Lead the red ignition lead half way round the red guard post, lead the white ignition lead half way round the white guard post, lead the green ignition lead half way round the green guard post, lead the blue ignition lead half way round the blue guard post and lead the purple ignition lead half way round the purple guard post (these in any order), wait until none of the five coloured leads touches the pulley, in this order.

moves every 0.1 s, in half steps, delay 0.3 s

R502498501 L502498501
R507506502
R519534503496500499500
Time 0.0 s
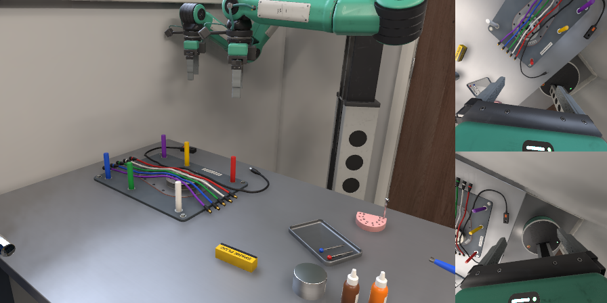C521 R469564606500600500507500600110e522544675 L507557507500600500507500600110e589504463

R543574505489498497500e545530533
R566604506484498496500e563538553
R579608507482500495500e572540555
R574588504484500494500e564532544
R548550501491500496500e541516526
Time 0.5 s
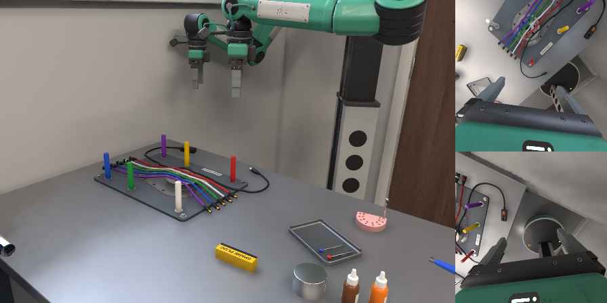C521 R475575606502600495506504600110e527548678 L507557507500600500507500600110e589504463

R521518500496500499500
hold
hold
hold
hold
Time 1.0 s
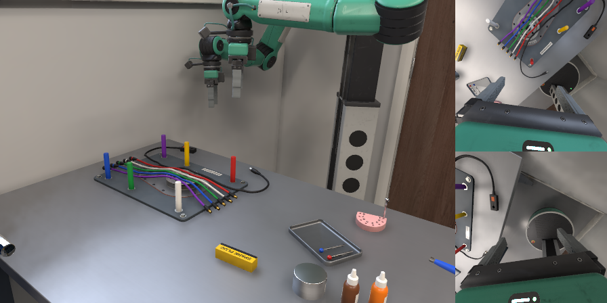C521 R488591607505599486506514599110e540554688 L507557507500600500507500600110e589504463

hold
R503496503
hold
hold
L499504496500504500495
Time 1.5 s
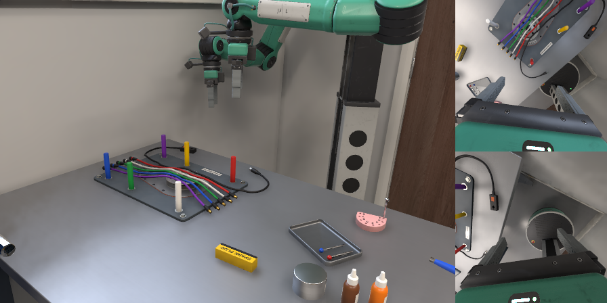C521 R488591607505599486506514599110e541554688 L507557507500600500507500600110e589504463

L492514488500510500481
L483530476501518502500
L474540466501526502484
L470548459501530502500
L466552453501532502484
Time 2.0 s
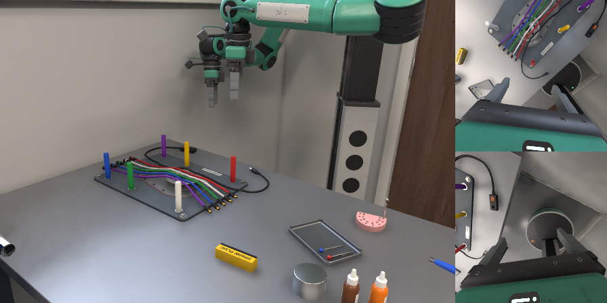C521 R488591607505599486507514599110e541554688 L505561504500600500515500599091e588503462

L468554453501534502500
L467554451501534504485
R503498503 L466554453501534504500
L466554453501534504484
L466554452501534502500
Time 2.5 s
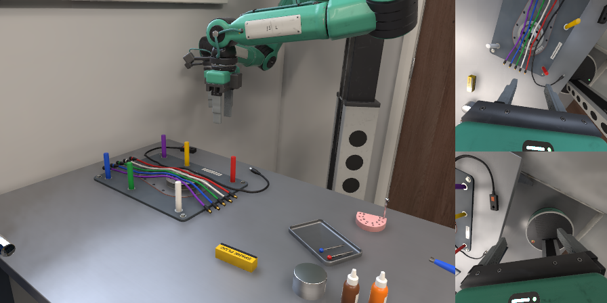C521 R488591607505599486506514599110e541554688 L497574493500600501541499591049e583500460

L468554453501534502488
L470556459499530504500
L476562467499524504500
L486566479499516502500
L493564490501508502500
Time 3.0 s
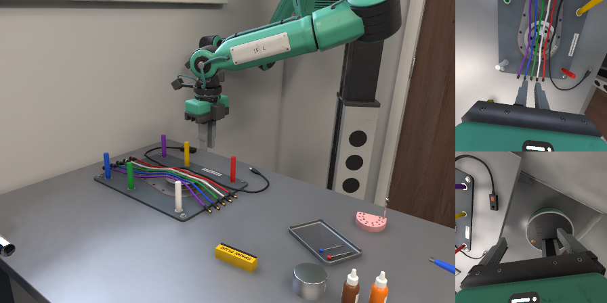C521 R488591607505599486507514599110e541554688 L487589479499600503567499574016e575502460

L497550497501504502500
L502532499498502501497
L503514503
hold
hold
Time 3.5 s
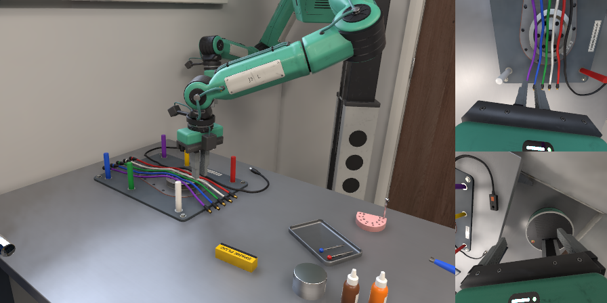C521 R488591607505599486507514599110e541554688 L484606475498600503575499566015e571513466

hold
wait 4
L504494501
hold
hold
hold
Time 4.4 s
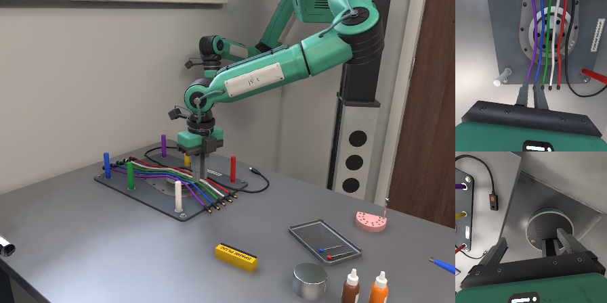C521 R488591607505599486507514599110e541554688 L484607475498600503575500566013e571514466

L500506500505500505500
L499518496511502509500
L499530490519502515500
L499540488522502519500
L499550490515502515500
L499554496507500509500
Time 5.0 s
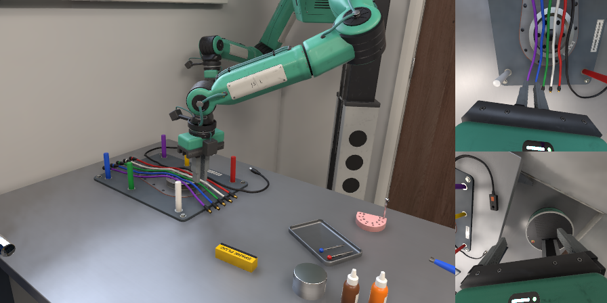C521 R488591607505599486506514599110e541554688 L484609474495600507576500566013e572515467

L500544500504500505500
L501530502
L502514501
hold
hold
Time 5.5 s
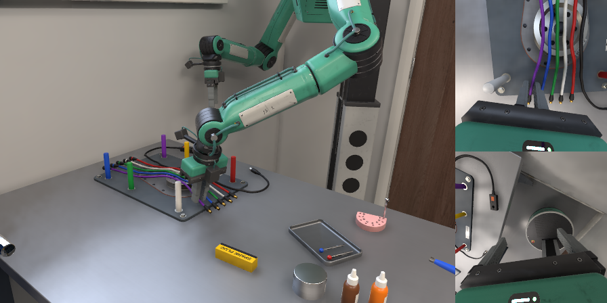C521 R488591607505599486506514599110e541554688 L484622472484597519577500564013e573524473

L503500503500500500488
hold
hold
hold
hold
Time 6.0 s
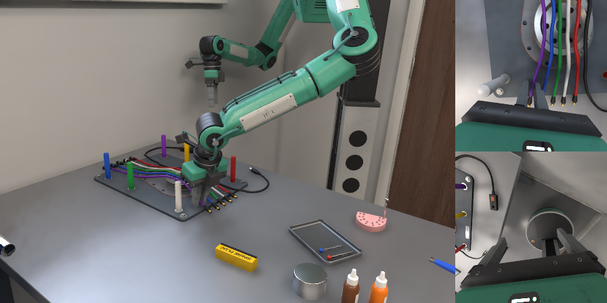C521 R488591607505599486506514599110e541554688 L484623472484597519577500564010e573524473

hold
L501490502
L501476504499498498500
L499458502
L499448504
L498442507499498498500
